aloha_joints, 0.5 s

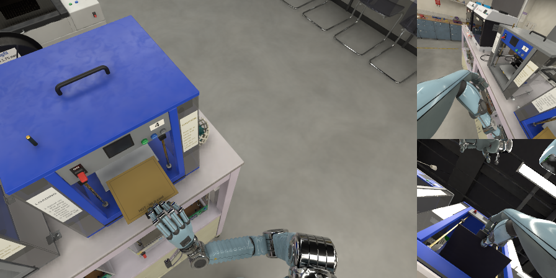R joints -2 17 -16 110 -134 -59 107, 448 -257 43, 77 -62 16, -7 16 98, 0, tips 15 82 125, 24 99 127, 6 98 127, -12 97 121, -28 98 106. L joints 105 69 -50 112 -91 90 -51, 474 60 264, 15 -78 -61, -81 -45 38, 108, tips 16 -23 126, 25 -155 127, 7 -155 127, -11 -156 122, -28 -156 103. Torso joints 703. Camera 271 -53 840, 7 -51 -86, -99 -17 2
[1.837, 1.208, -0.878, 1.952, -1.593, 1.569, -0.882, 1.00, 0.016, -0.023, 0.126, 0.025, -0.155, 0.127, 0.007, -0.155, 0.127, -0.011, -0.156, 0.122, -0.028, -0.156, 0.103, -0.041, 0.290, -0.284, 1.920, -2.342, -1.037, 1.875, 0.00, 0.015, 0.082, 0.125, 0.024, 0.099, 0.127, 0.006, 0.098, 0.127, -0.012, 0.097, 0.121, -0.028, 0.098, 0.106, 0.703]

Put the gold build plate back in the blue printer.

[1.837, 1.208, -0.878, 1.950, -1.592, 1.569, -0.884, 1.00, 0.016, -0.023, 0.126, 0.025, -0.155, 0.127, 0.007, -0.155, 0.127, -0.011, -0.156, 0.122, -0.028, -0.156, 0.103, 0.037, 0.214, -0.138, 2.003, -1.865, -0.794, 1.565, 0.00, 0.016, 0.096, 0.119, 0.022, 0.084, 0.120, 0.006, 0.093, 0.125, -0.012, 0.093, 0.119, -0.027, 0.098, 0.106, 0.703]
